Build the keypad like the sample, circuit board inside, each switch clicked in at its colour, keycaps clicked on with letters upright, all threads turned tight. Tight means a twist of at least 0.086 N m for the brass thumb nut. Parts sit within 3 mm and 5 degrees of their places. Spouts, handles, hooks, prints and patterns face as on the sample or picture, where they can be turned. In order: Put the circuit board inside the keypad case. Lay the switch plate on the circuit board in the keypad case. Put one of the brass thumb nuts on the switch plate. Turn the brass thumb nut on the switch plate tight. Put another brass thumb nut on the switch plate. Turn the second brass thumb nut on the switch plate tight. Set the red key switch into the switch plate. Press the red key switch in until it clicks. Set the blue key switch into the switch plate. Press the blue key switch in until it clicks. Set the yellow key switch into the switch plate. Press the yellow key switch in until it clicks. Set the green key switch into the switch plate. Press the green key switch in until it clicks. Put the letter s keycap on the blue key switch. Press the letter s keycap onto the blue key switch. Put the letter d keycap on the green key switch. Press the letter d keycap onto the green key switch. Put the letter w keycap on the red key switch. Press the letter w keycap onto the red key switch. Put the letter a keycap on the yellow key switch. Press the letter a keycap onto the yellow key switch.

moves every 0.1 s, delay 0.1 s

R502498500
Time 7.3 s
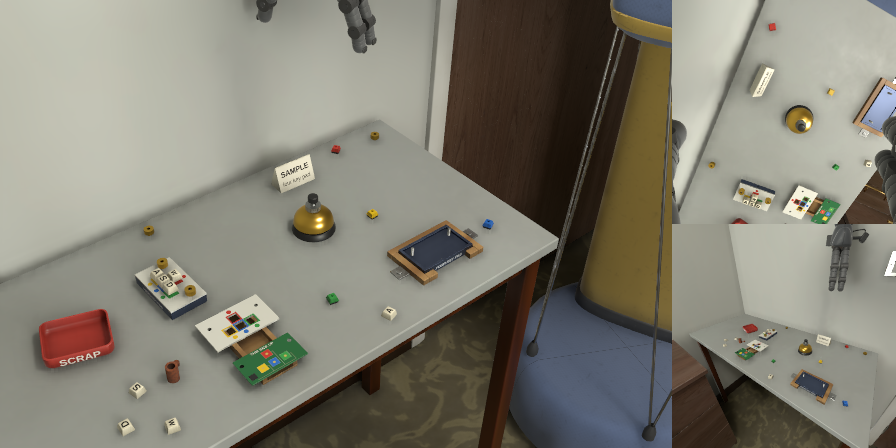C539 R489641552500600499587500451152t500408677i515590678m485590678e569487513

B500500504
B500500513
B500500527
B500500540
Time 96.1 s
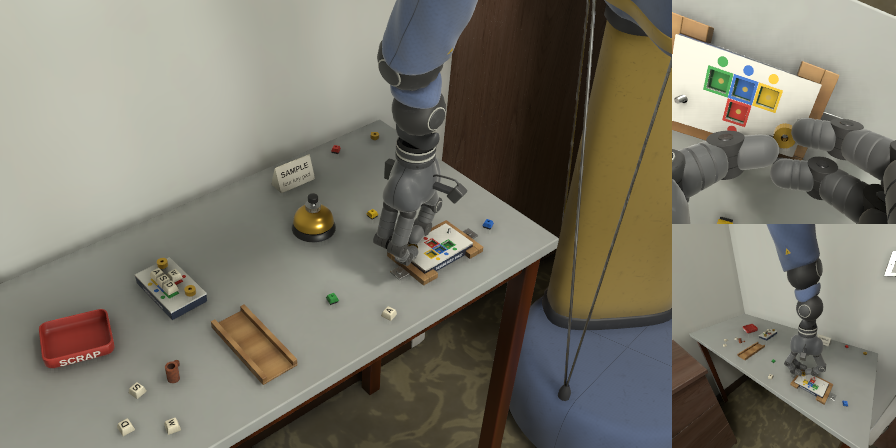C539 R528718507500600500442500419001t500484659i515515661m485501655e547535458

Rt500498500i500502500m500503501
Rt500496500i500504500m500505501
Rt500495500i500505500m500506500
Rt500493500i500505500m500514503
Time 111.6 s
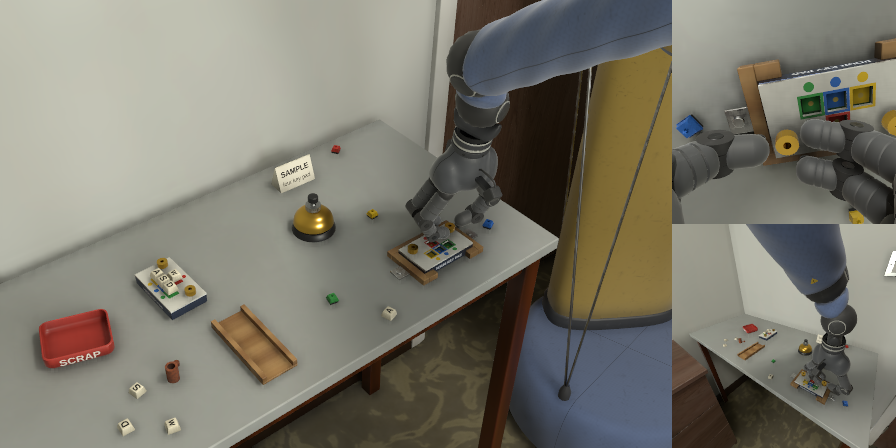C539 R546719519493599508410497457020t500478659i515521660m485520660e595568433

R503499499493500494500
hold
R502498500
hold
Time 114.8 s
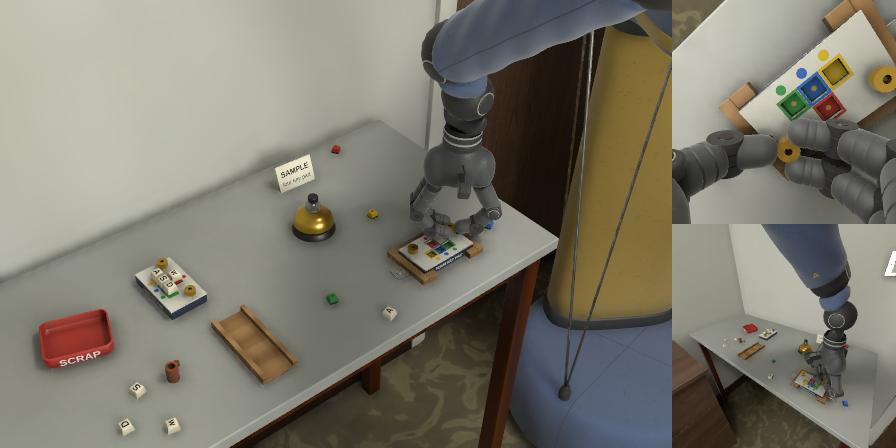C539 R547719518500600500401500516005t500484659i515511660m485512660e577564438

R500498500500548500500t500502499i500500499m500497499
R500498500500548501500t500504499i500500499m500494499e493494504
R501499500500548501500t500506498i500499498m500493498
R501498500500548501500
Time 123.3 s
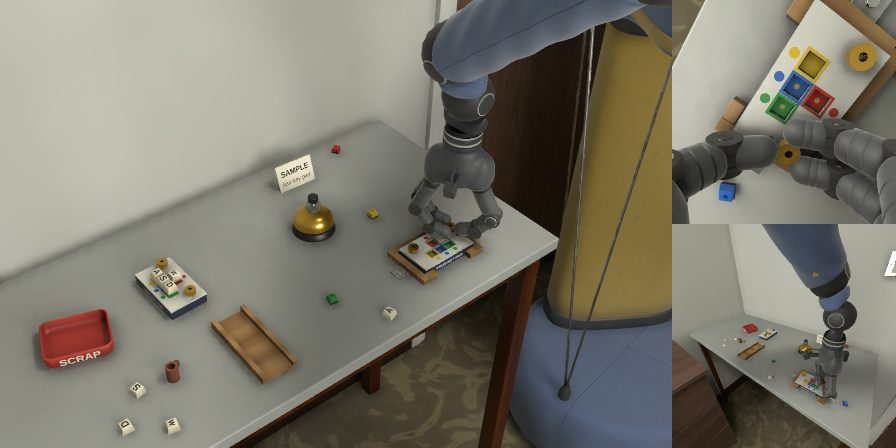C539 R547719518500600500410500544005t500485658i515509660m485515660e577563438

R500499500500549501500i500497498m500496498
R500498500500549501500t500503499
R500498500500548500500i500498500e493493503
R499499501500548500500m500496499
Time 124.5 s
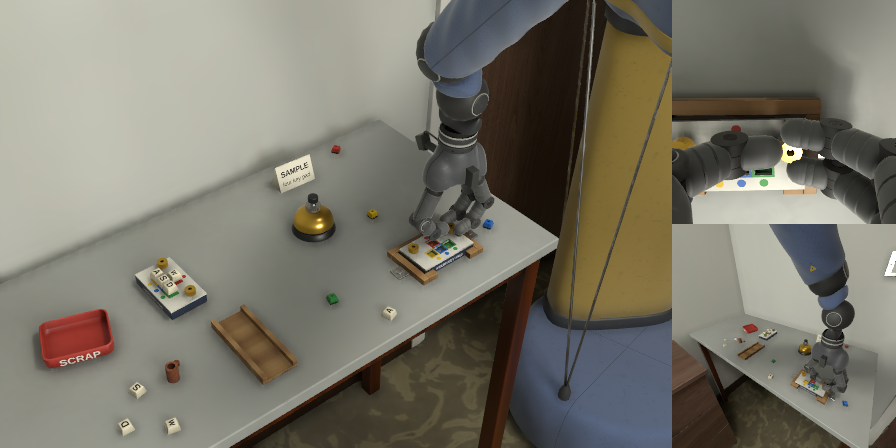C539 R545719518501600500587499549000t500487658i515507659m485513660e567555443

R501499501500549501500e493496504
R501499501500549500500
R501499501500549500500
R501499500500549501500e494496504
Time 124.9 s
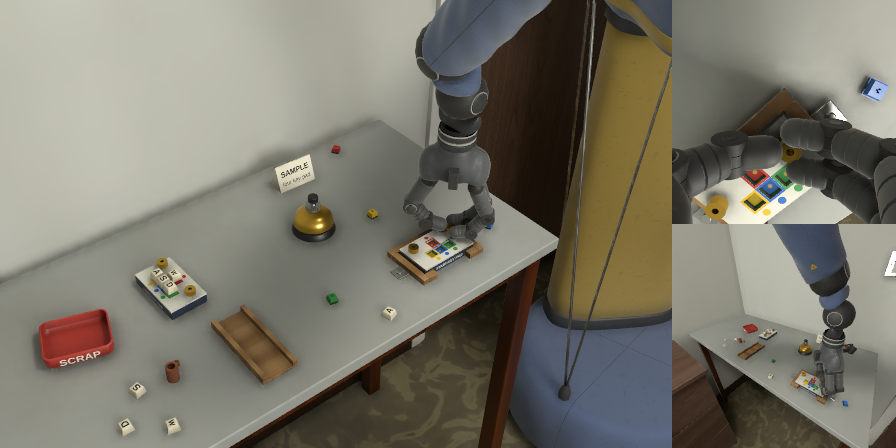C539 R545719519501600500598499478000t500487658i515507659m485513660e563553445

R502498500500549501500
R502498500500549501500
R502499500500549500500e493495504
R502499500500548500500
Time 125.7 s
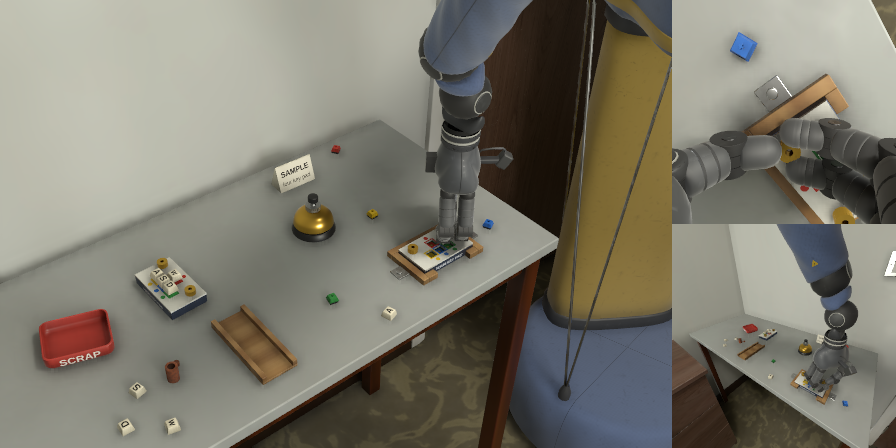C539 R546719519500600500489500401000t500487658i515506659m485512660e557549449

R501498500500541500500
R501499500500531501500
R500499500500516501500
R500499500500505500500
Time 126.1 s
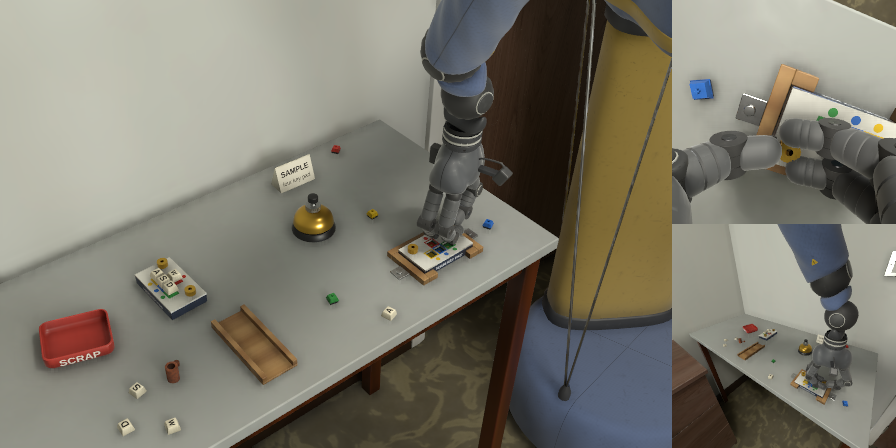C539 R547719519500600500440500420000t500487658i515506659m485512660e556547450

R500499501
hold
Rt500503499i500499500m500497499
Rt500501500m500499500
R500498501500498500500t500499500i500501500m500501500
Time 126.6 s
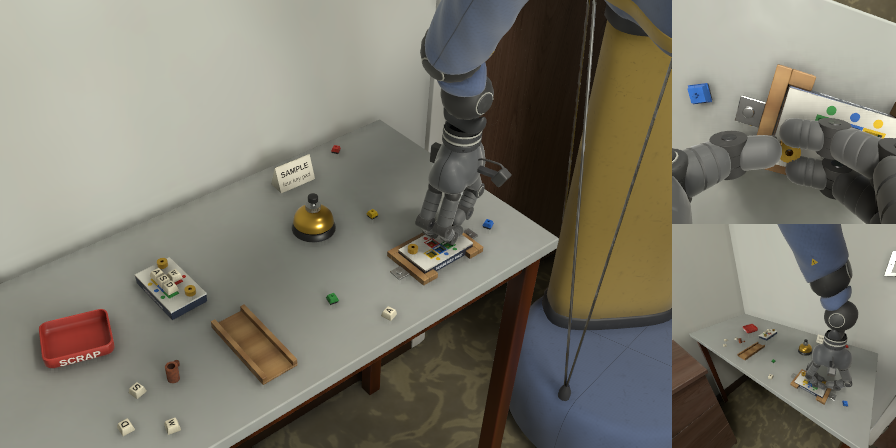C539 R547719519500600500438500421000t500486658i515506659m485513660e556547450

R500499501500496500500t500497500i500503500m500503500
R500499501500490500500t500496499i500504499m500504499
R499499501499473500500t500495500i500507500m500505500
R499499502499458500500t500496500i500511500m500504500e500504498
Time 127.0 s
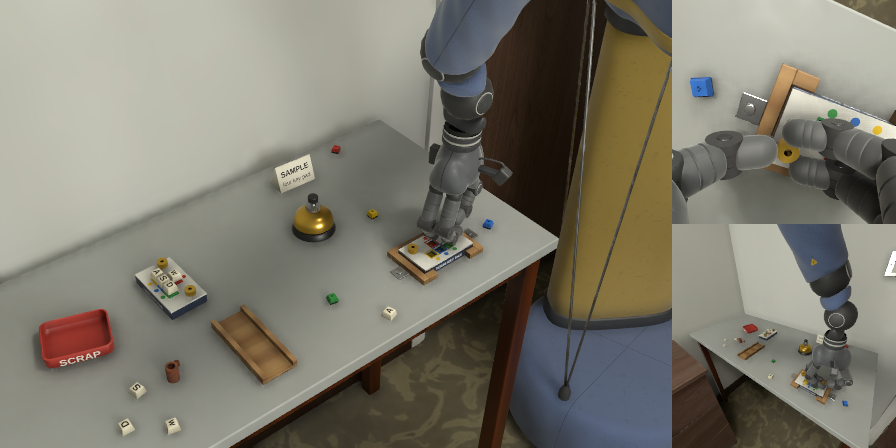C539 R547719519500600500449500414007t500483658i515509659m485516660e556547449

R499499502500452500500i500511501m500501500
R500498501500452500500t500500501i500507501
R500498500500452499500i500501501e506505496
R500499501500451499500t500501500
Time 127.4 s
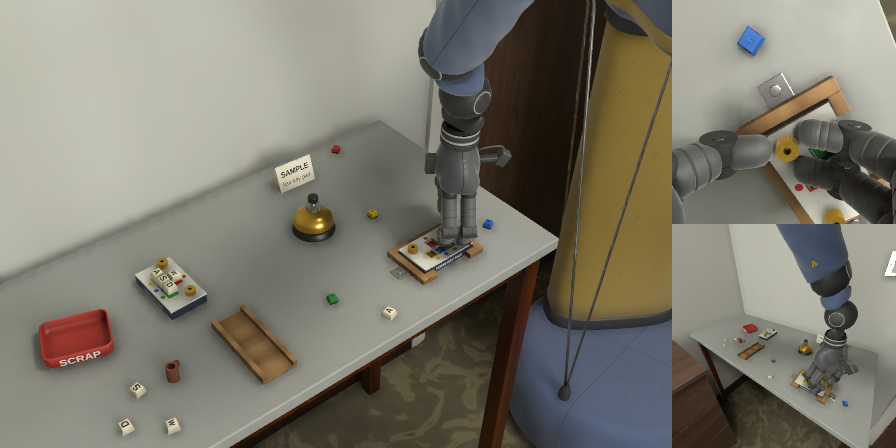C539 R546719519500600500516500401016t500480659i515520660m485518660e558549448

R499499501500451500500i500498500e506505496
R499499501500452500500
R500499500500452500500
R500499499500451500500e508506495
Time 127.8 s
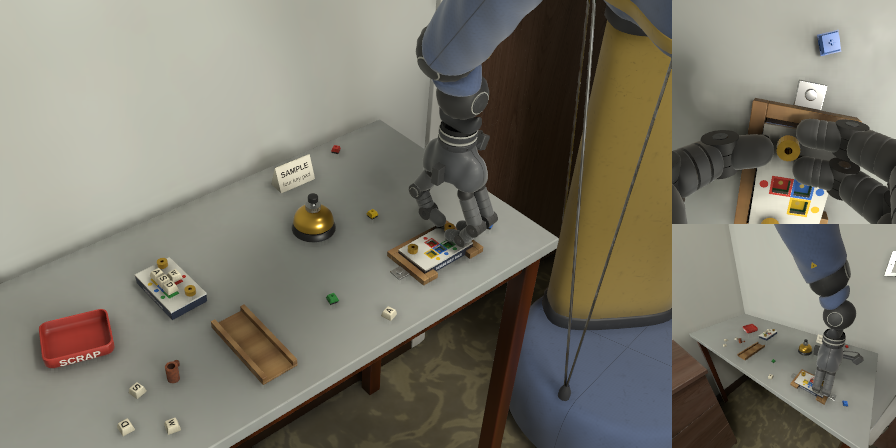C539 R545719519500600500578500437015t500481659i515518660m485518660e560551446

R501498499500451500500
R501498500500451500500
R501499500500451500500
R501499500500451499500e505506497
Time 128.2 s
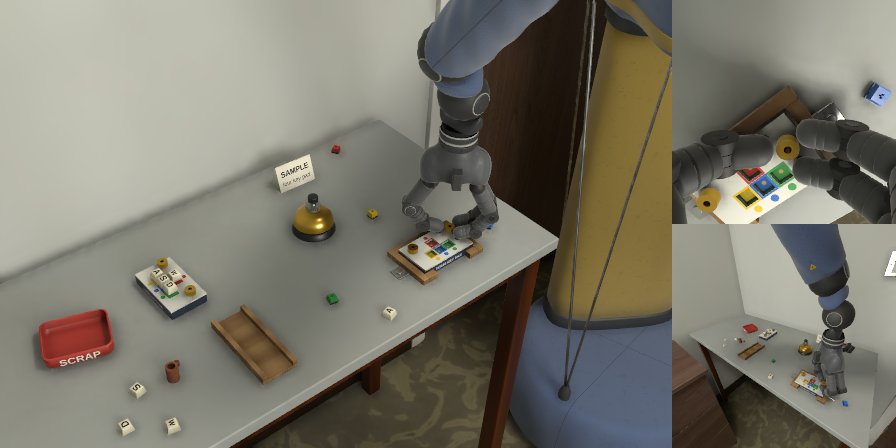C539 R545719518500600500600500505014t500481659i515518660m485518660e565553444

R501499499500452499500
R501499500499452500500
R502499500499451500500
R502498500500451500500e507506497
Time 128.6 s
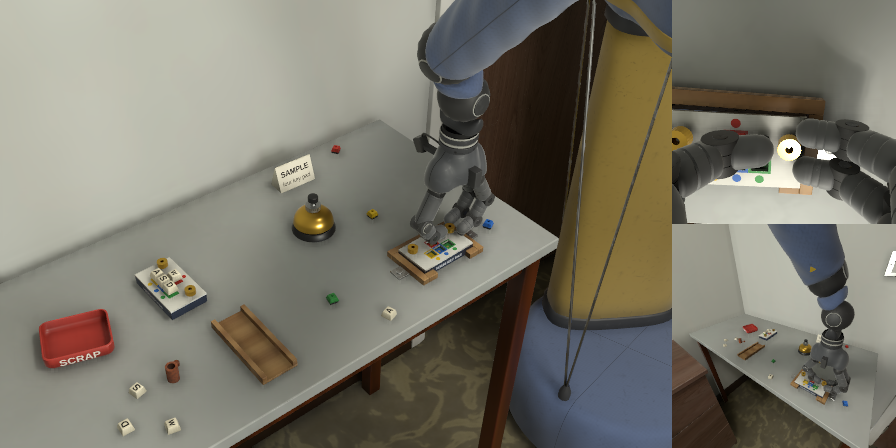C539 R546719517500600500571500570014t500481659i515518660m485518660e568556442

R502498500500451500500
R502499500500452500500
R502499501500452499500e506507497
R502499502500451499500
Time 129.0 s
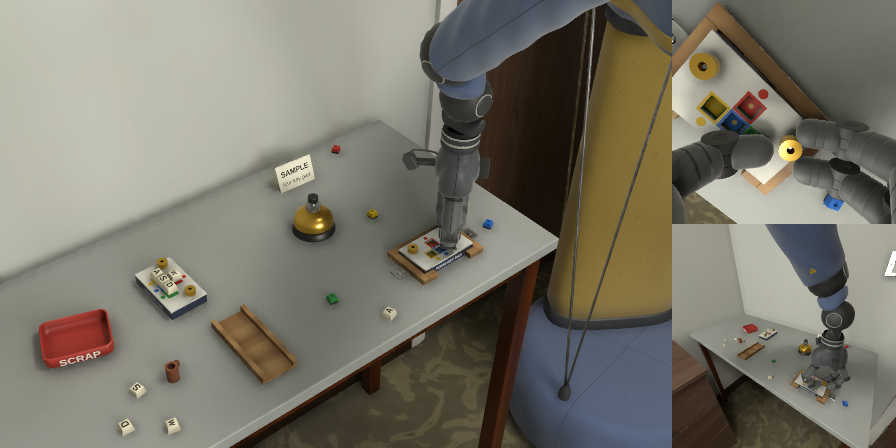C539 R546719517500600500507500600014t500481659i515518660m485518660e572558440

R502499502500451500500
R502499502500451500500e506506497
R502498502500452500500
R502498502499452499500
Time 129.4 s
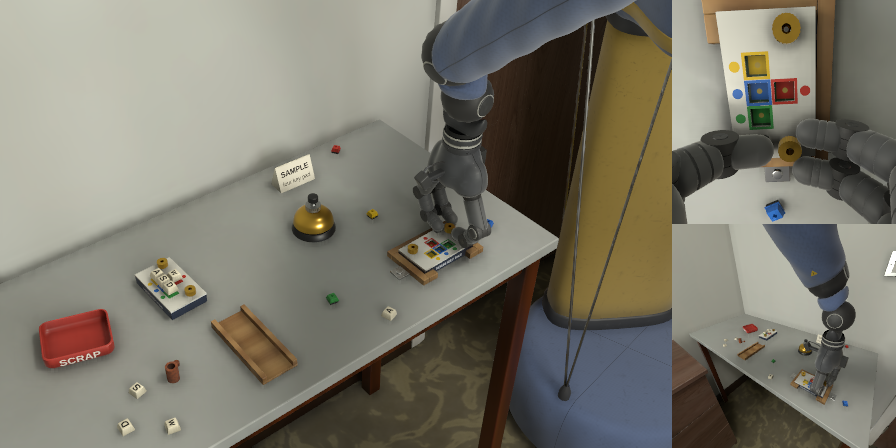C539 R547719517500600501438499579014t500481659i515518660m485518660e575561439

R502499502500451499500
R501499502500451500500
R501499503500452500500e504506498
R501499503500453499500
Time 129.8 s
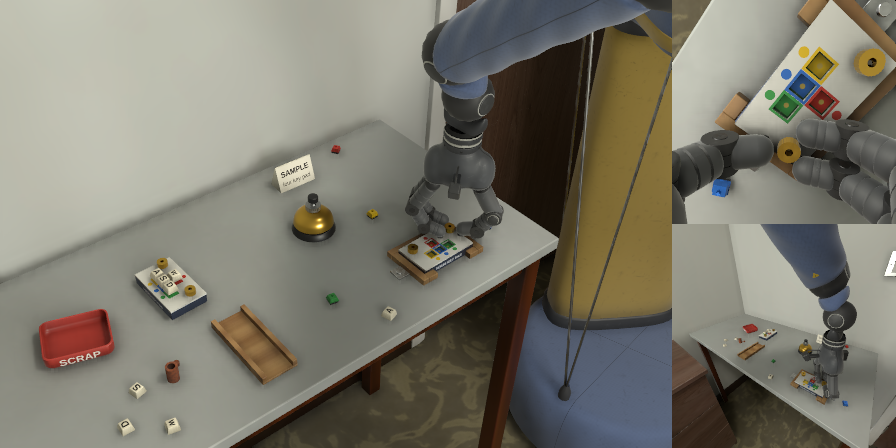C539 R547719518500600501402499518014t500481659i515518660m485518660e578564437

R501499502500455499500
R501499502499461500500
R501498502499471500500
R500498502500485500500
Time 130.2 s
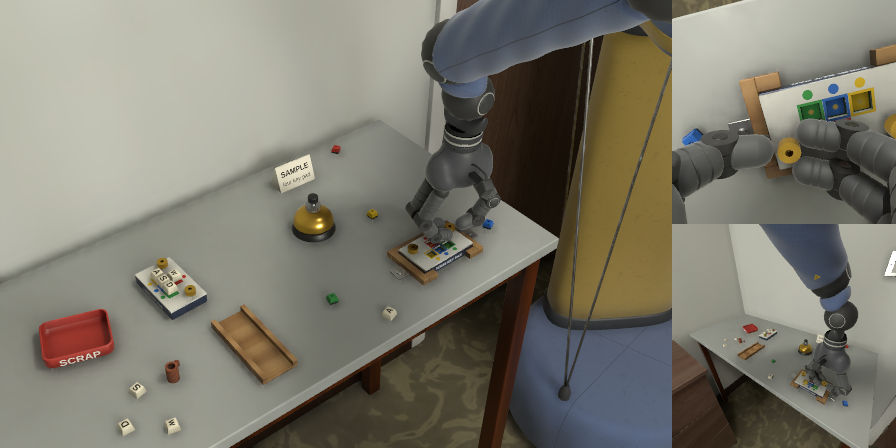C539 R547719518500600500409500458014t500481659i515518660m485518660e579567437

R500499501
hold
R501499501500500500500
Rt500505500i500495500m500495500
R501498501500501500500
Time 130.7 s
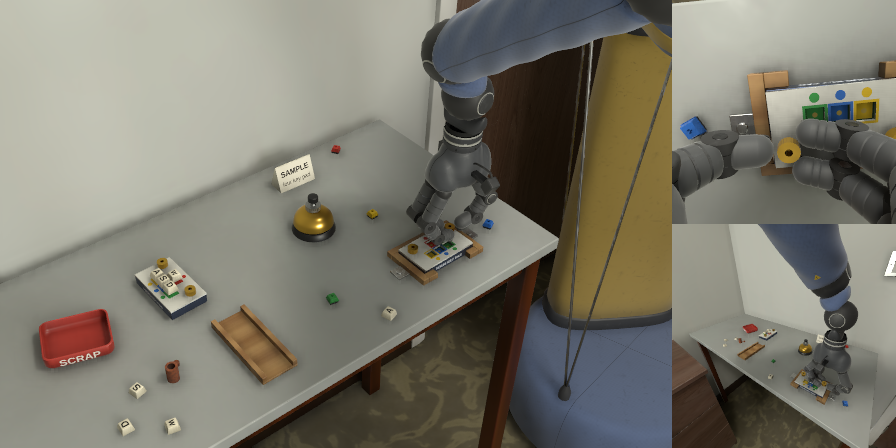C539 R547719518500600500413500450014t500481659i515518660m485518660e580568437

R500498501500502500500i500495500m500495500
R501499501500503500500t500499500i500495500m500500499
R501499501500511500500i500495500m500501500e497496501
R501499500499528500500i500495500
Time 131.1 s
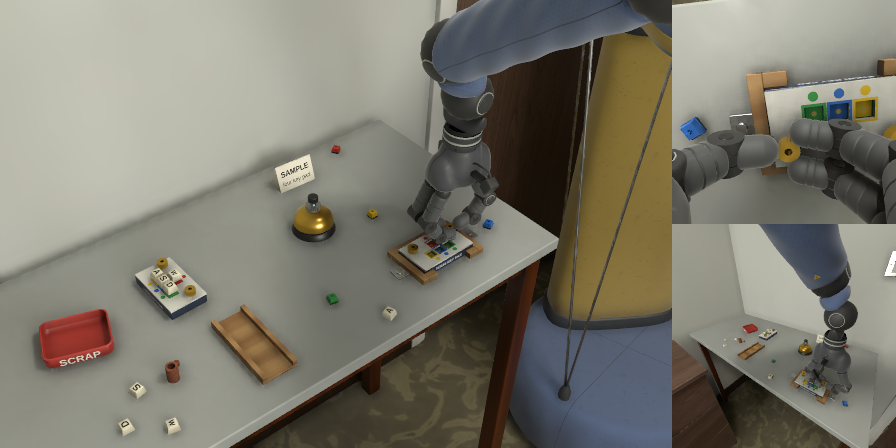C539 R547719518500600500412500452006t500484659i515512660m485514660e580567437

R501499500499543501500t500501499i500500499m500498499
R501498500500548501500t500504499i500499499m500496499e499495501
R501498499500548500500t500505498i500498498m500495498
R501498499500549500500t500505498m500495498
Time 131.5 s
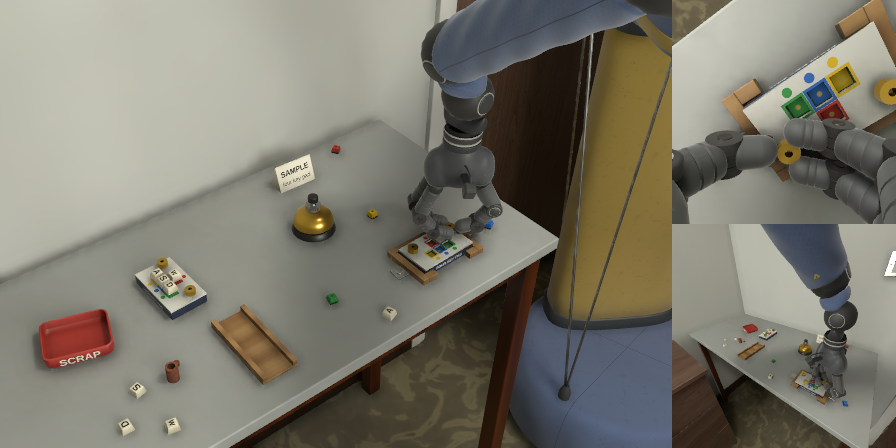C539 R547719518500600500400500505005t500484658i515509660m485515660e578565438

R500499500500549500500m500495498e495495502
R500499500500549501500t500504498i500497499
R500498500500549501500m500495498e494493503
R500498500500549500500
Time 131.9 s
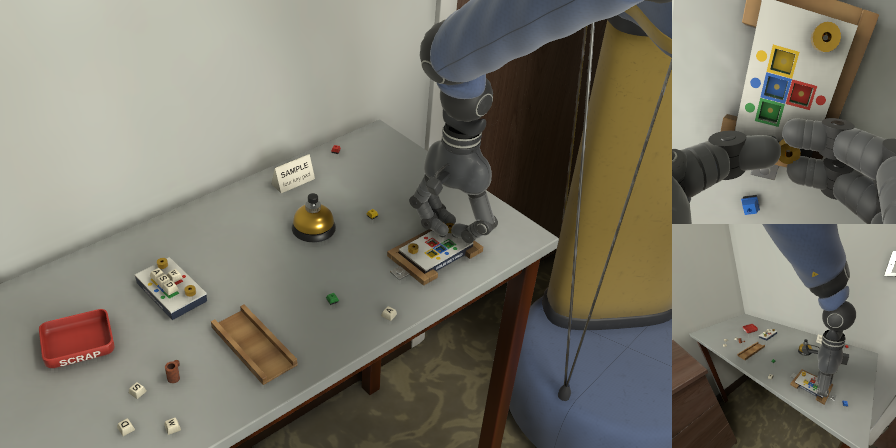C539 R547719517500600500429500570002t500486658i515508659m485513660e576562439

R500498501500548500500t500504498
R500498501500548501500m500494497e495495503
R500498501500549501500
R500498501500549501500
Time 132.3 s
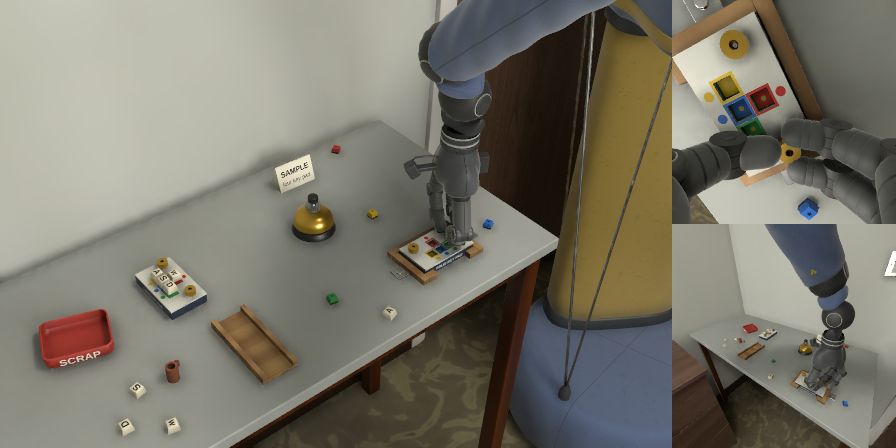C539 R546719517500600500493500600001t500487658i515507659m485513660e572559440

R500498501500549500500e493494503
R500499501500549500500
R500499501500549501500e491494505
R501498501500548501500
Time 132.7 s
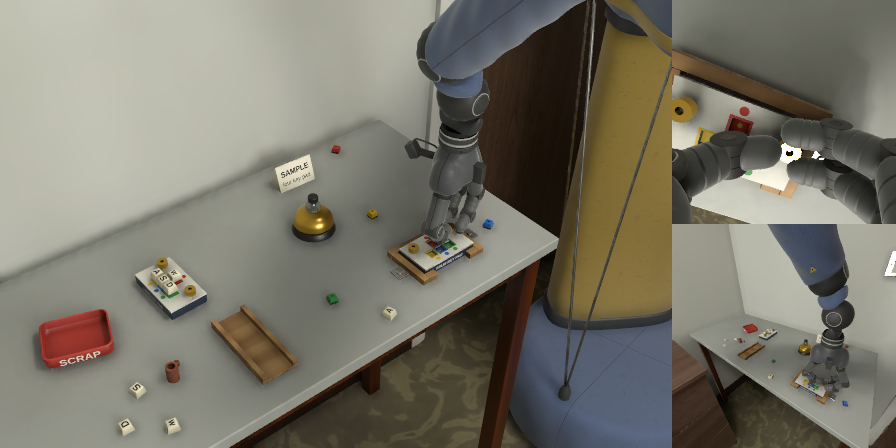C539 R546719518501600500562500579001t500487658i515507659m485513660e569557442

R501498501500548501500
R501499501500549500500
R501499500500549500500e491494505
R501498500500549501500
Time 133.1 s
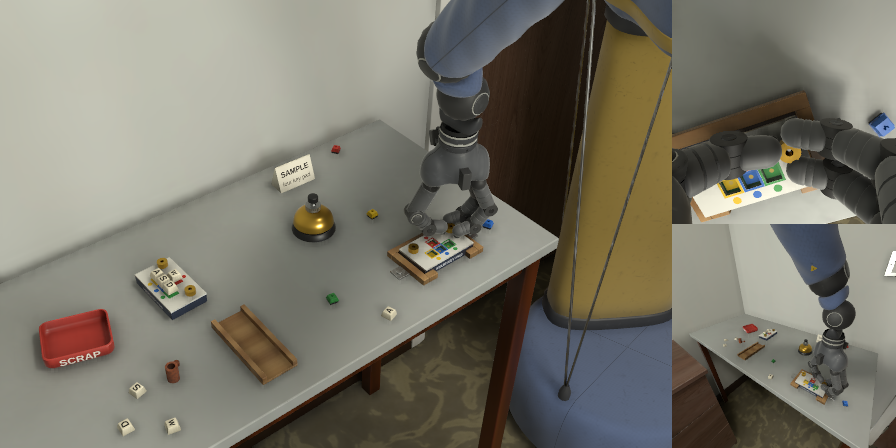C539 R545719518500600500598500518001t500487658i515507659m485513660e565555444

R501498501500549501500
R501499501500549500500e492496504
R501499500500549500500
R501498500500548501500e493494505
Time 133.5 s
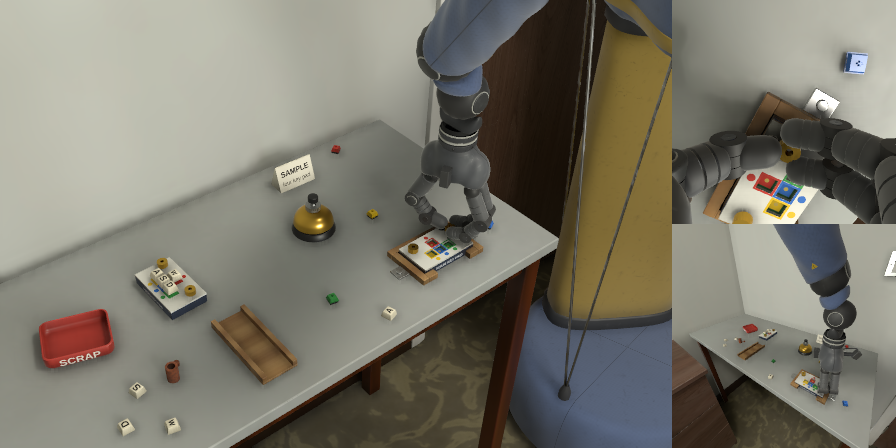C539 R546719519500600500585500448001t500487658i515507659m485513660e562552446

R502498500500549501500
R502498500500549501500
R502499500500549500500e493495504
R501499500500548500500
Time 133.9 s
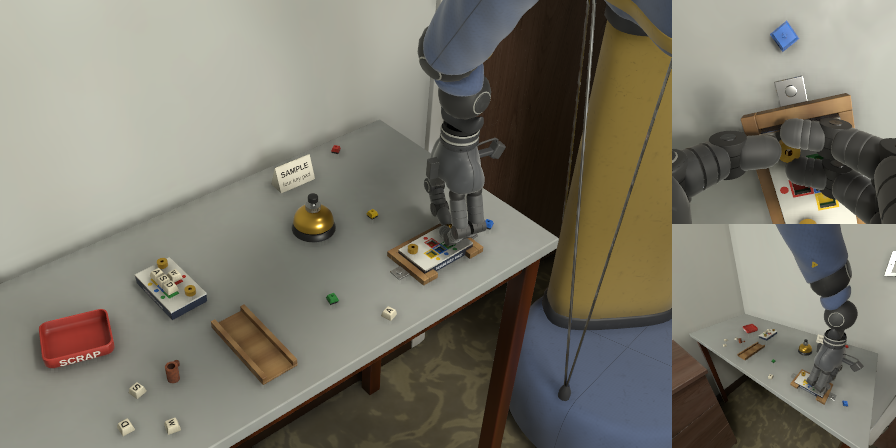C539 R546719519500600500529500404001t500486658i515507659m485512660e559550447

R501498500500548501500
R501498500500545501500e495495504
R501498500499539501500
R501499500499527500500
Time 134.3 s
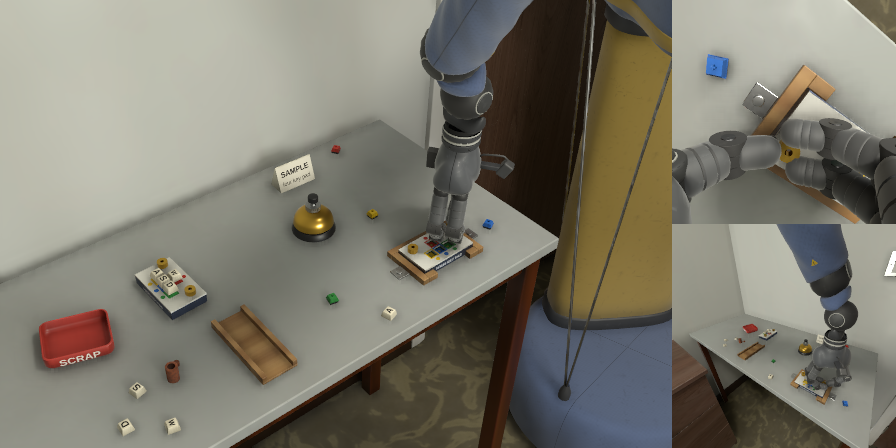C539 R547719519500600500460500408001t500486658i515507659m485512660e556548449

R500499501500513500500
hold
Rt500505498i500500501
hold
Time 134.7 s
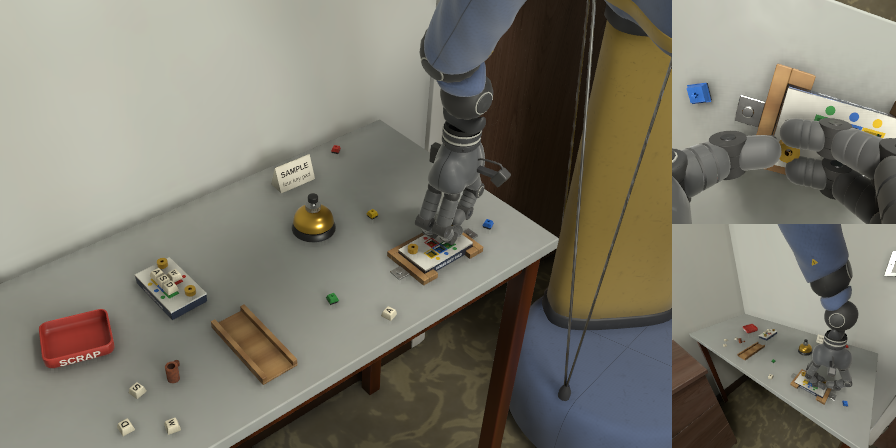C539 R547719519500600500438500421001t500486658i515507659m485512660e555547450

Rt500502499i500499500m500497499
R500498501500498500500t500500499i500500499m500499500
R500498501500497500500t500498500i500501499m500501500
R500499501500496500500t500497500i500503500m500503500
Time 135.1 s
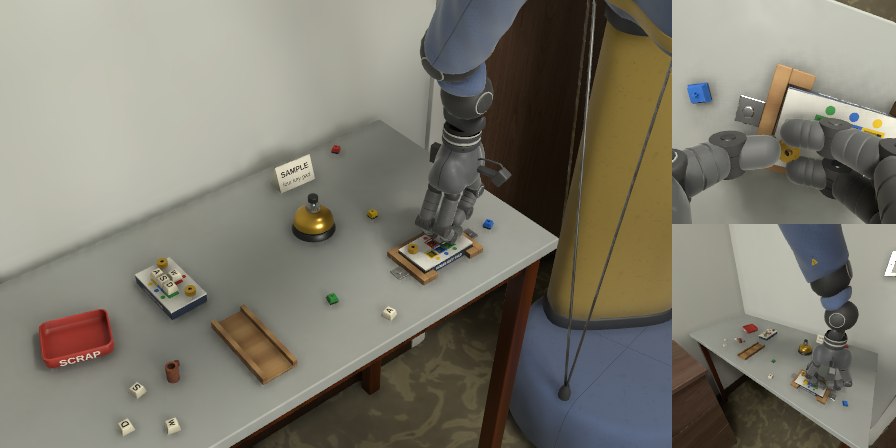C539 R547719519500600500439500421002t500486658i515507659m485513660e555547450

R500499501500486500500t500496500i500505500m500504500
R500498501500468500500t500496500i500510501m500505500
R500498501500455500500i500511501e505505497
R500499501500452500500t500499500i500508501m500501500
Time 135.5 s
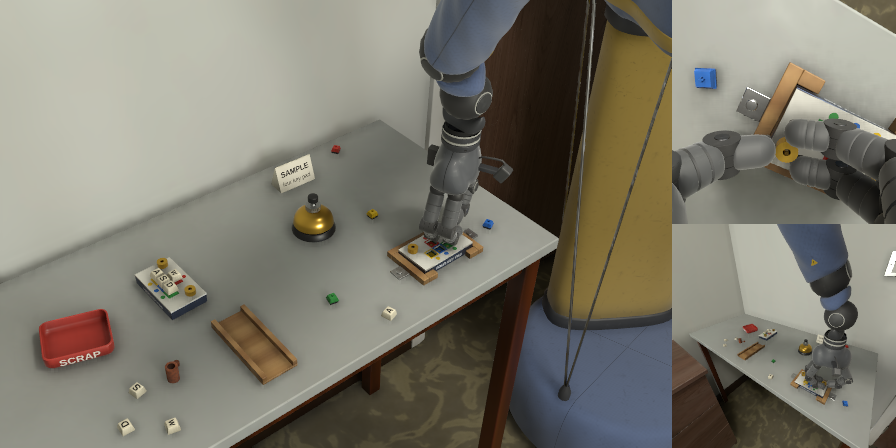C539 R546719519500600500460500408010t500481659i515511659m485516660e557548449

R499499501500452499500t500501500i500503501
R499498501500451499500t500501500
R499498501500451500500i500499500e505506497
R500499500500451500500
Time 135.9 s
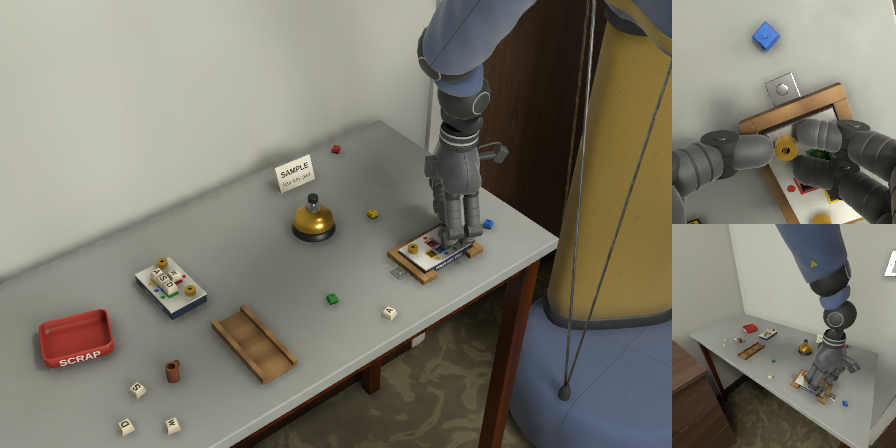C539 R546719519500600500531500405015t500481659i515519660m485518660e559550447

R500499500500451500500
R500499500500451500500e505506497
R500499500499452499500
R500499500500452499500
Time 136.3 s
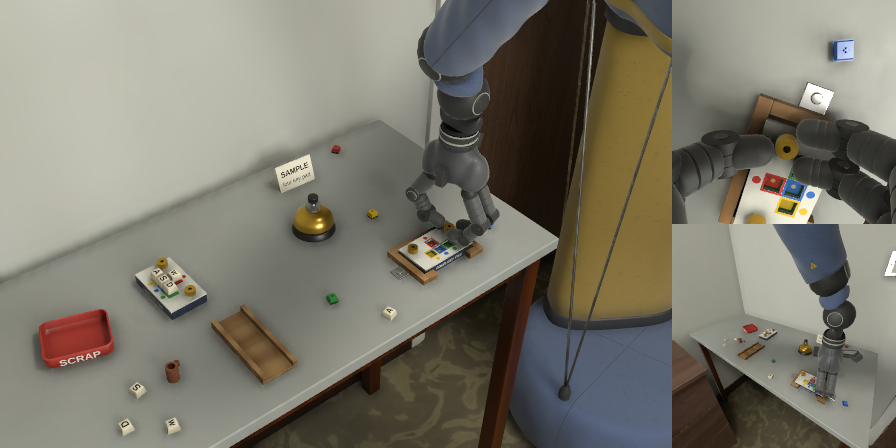C539 R545719518500600500586500450014t500481658i515518660m485517660e562552445

R500499500500451500500
R502498499500451500500
R502498500500451500500e508507496
R501499500500451500500
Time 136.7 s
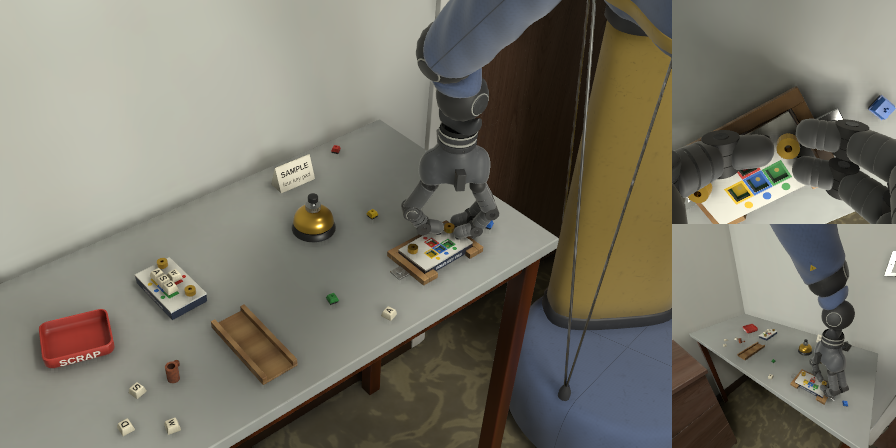C539 R545719518500600500598500520014t500481658i515518660m485517660e566554443

R501499500499452500500
R502499500500452499500e506506497
R502499500500451499500
R502499500500451500500
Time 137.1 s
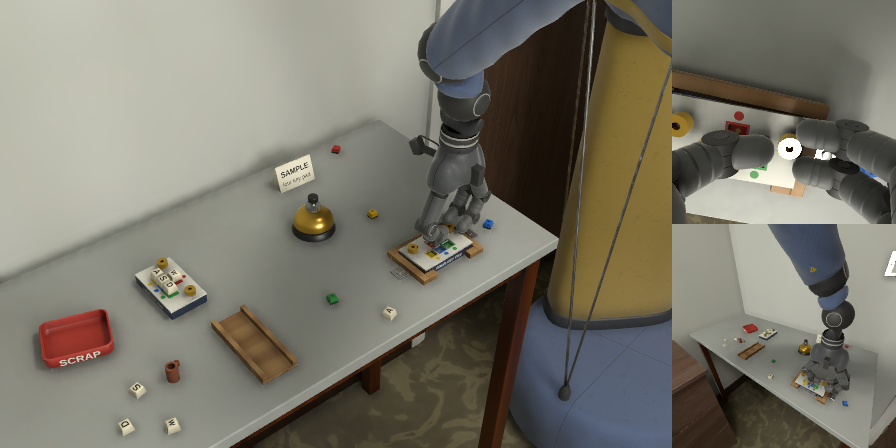C539 R546719517500600500560500580014t500481658i515518660m485517660e569557442

R502498501499451500500e508506495
R503498501500451500500
R502499502500452500500e506507497
R502499501500452499500
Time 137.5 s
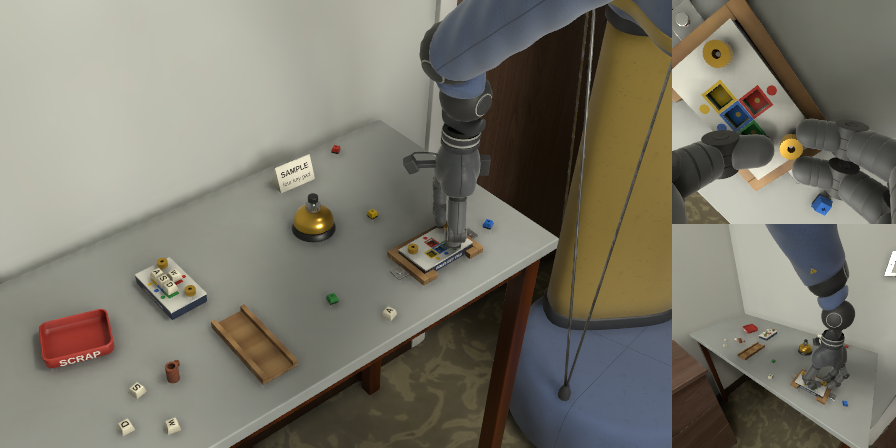C539 R546719517500600500491500600014t500481658i515518660m485517660e574559440

R502499502500451499500
R502499502500451500500e505507498
R502498502499451500500
R501498502500452499500
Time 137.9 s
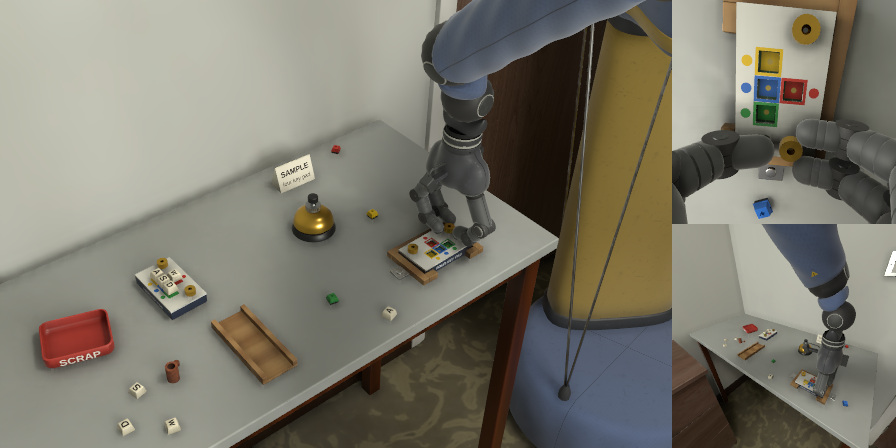C539 R547719517500600501427499569014t500481658i515518660m485517660e576562438

R501499503500452499500
R501499502500452500500
R501499502500453500500e503508499
R501499502500457500500
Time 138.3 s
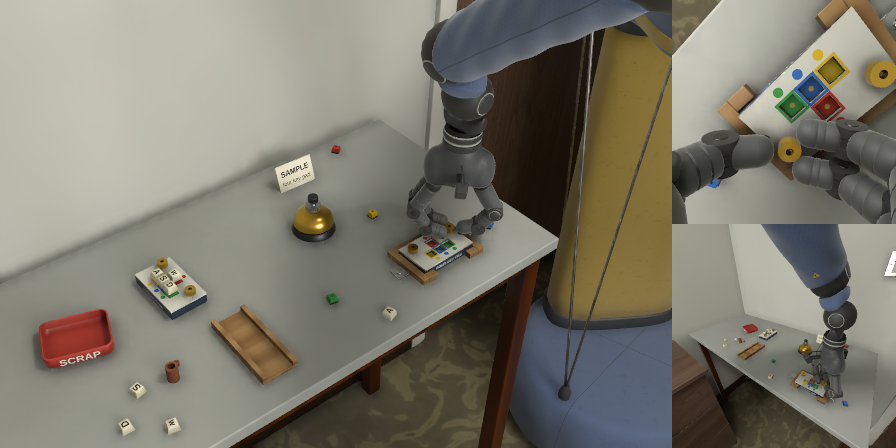C539 R547719518500600500400500504014t500481658i515518660m485517660e579565437

R500499503500463499500
R500498502500475499500
R500499501499489500500
R501499501
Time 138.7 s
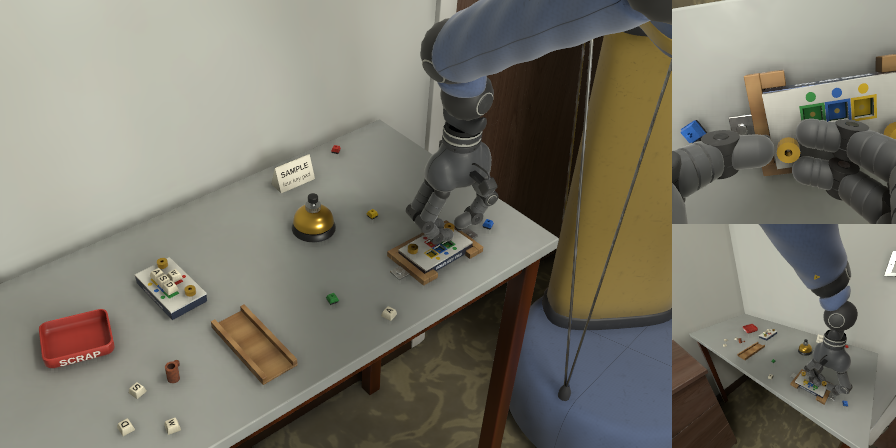C539 R547719518500600500412500452014t500481658i515518660m485517660e579567437

R501499501500500500500
R501498501
Ri500499500m500499500
Rt500505500i500495500m500495500
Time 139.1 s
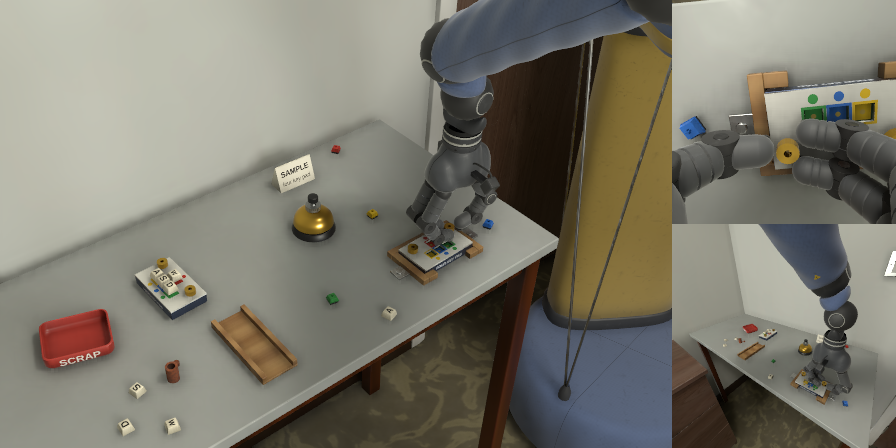C539 R547719518500600500413500450014t500481658i515518660m485517660e579567437

R501499501500501500500
R501499501500502500500i500495500m500498500
R501499501500504500500t500499500i500495500m500500499
R501499501500516500500t500498500i500495500e497497501
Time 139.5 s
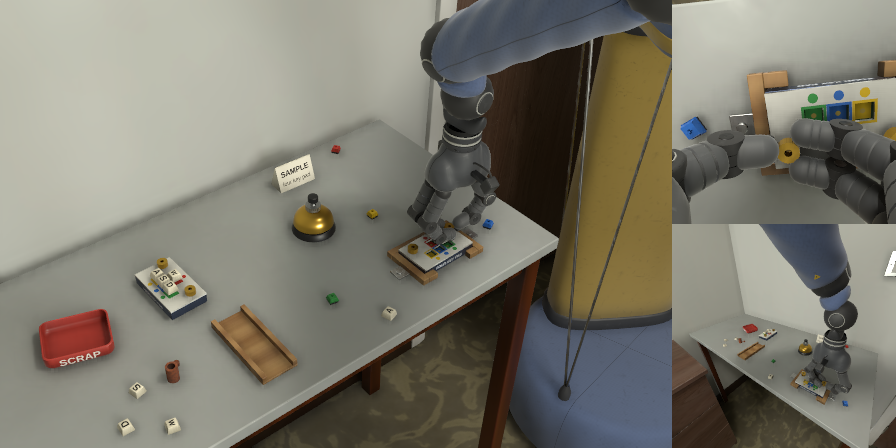C539 R547719518500600500413500451007t500485659i515513660m485515661e579567437

R501499500500534501500i500495500m500500499
R501499499500545501500t500501499i500500499m500498499
R501498499500548501500t500504499i500500499m500496499e496493502
R501498500500549500500t500506497i500499498m500495498
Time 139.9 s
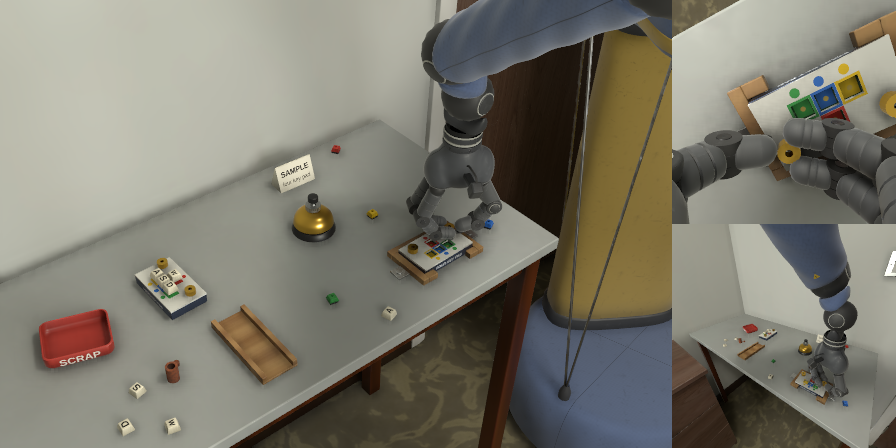C539 R547719518500600500400500492006t500483659i515508660m485516660e579566437

R501499500499549500500
R500499500500549501500i500497499m500495498
R500498500500549501500e496493502
R500498500500549501500
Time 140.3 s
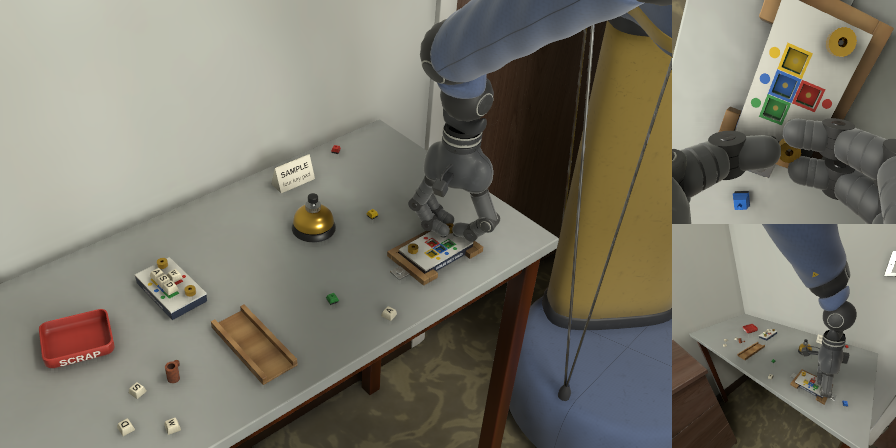C539 R547719517500600500421500561003t500486658i515508659m485514660e576563438

R500499501500548500500t500504499
R499499501500548500500e493495503
R499498501500549501500m500496499
R499499501500549501500e492494504
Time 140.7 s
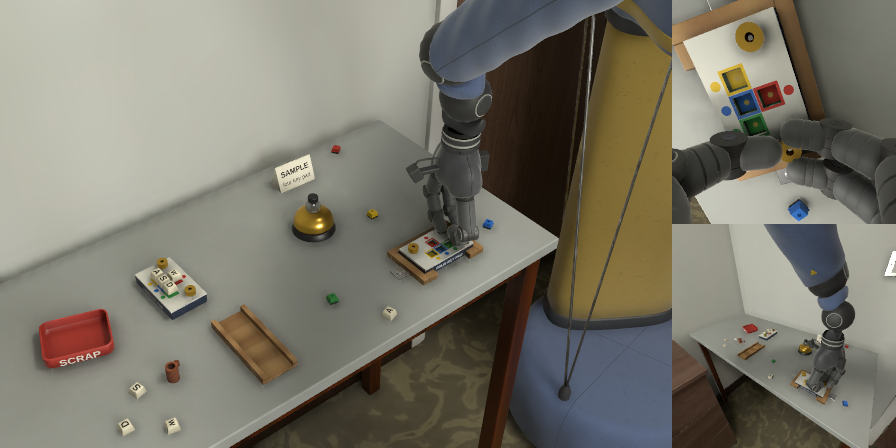C539 R546719517500600500481500598000t500487657i515507659m485513660e573560440

R500499501500549501500m500495498
R500499501500549500500i500498500
R500499501500548500500e490495505
R500499501500549501500
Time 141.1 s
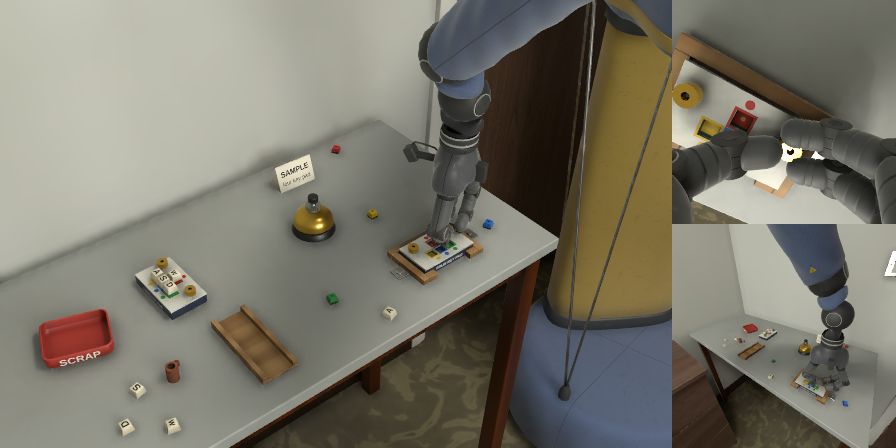C539 R546719517500600500551499586000t500487658i515507659m485513660e570557441

R501499502500549501500
R501499501500548501500e493496504
R501499501500548500500
R501499501500549500500
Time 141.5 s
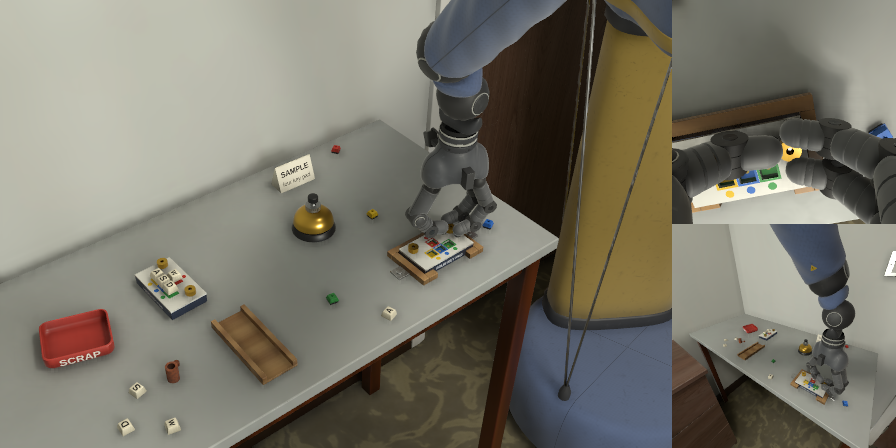C539 R545719518500600500595500531000t500487658i515506659m485513660e566554443

R501499501500549501500
R502499501500549501500t500504498e493496504
R502499500500549501500
R501499500500549500500
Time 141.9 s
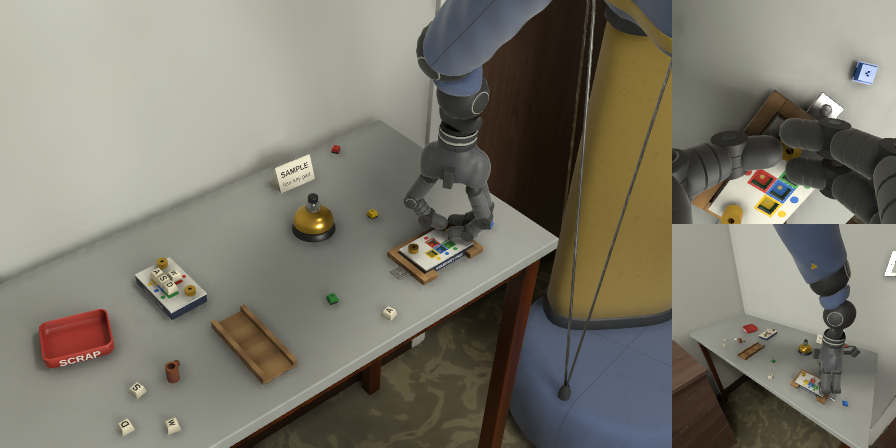C539 R545719519500600500591500459000t500487658i515506659m485512660e562552445

R502499500499548500500e491496505
R502499500500549501500e491493506
R502499500500549501500
R502499500500548500500
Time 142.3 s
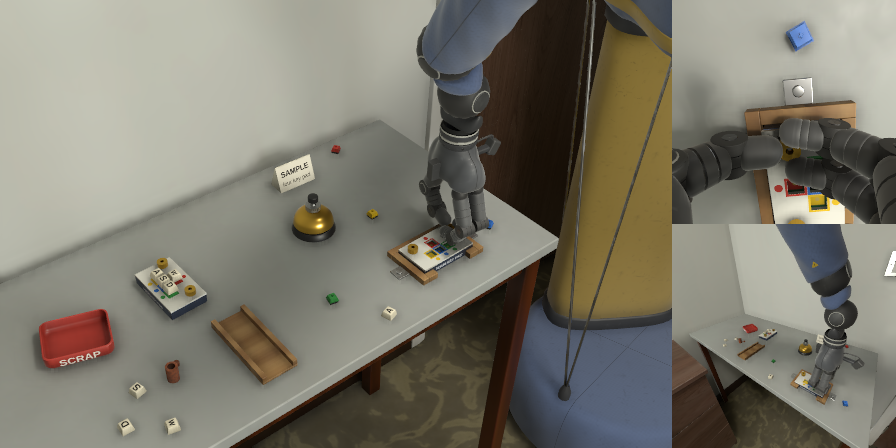C539 R546719519500600500541500409000t500487658i515506659m485512660e559550448

R502499500500548500500
R502499499500548500500
R501499499500544501500
R501499500500537501500e495497504
